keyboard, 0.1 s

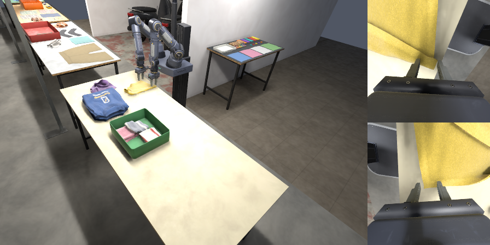R -363 1011 1852, -4 100 -6, -57 -7 -82, 43. L -220 1009 1756, -4 100 -5, 63 7 77, 45. Base. Camera 1045, 5 64 76, 100 -8 0

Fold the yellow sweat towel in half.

R> f4 L> f3
